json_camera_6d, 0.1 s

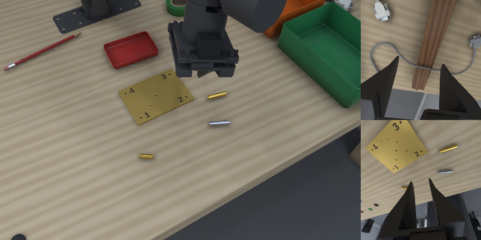R 16 -82 564, -10 72 69, 99 -2 16, 28. L 493 -321 709, -1 51 86, 85 -45 27, 75. Camera 515, -1 -56 -83
{"right": {"position": [0.016, -0.082, 0.564], "rotation": [-0.129, -0.694, 0.708, 0.987, -0.019, 0.160], "gripper": 0.028}, "left": {"position": [0.493, -0.321, 0.709], "rotation": [-0.529, -0.734, 0.426, 0.849, -0.453, 0.273], "gripper": 0.075}}

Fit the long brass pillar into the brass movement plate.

{"right": {"position": [0.028, -0.083, 0.572], "rotation": [-0.022, -0.645, 0.764, 0.991, 0.088, 0.104], "gripper": 0.028}, "left": {"position": [0.493, -0.321, 0.709], "rotation": [-0.529, -0.734, 0.426, 0.849, -0.453, 0.273], "gripper": 0.075}}
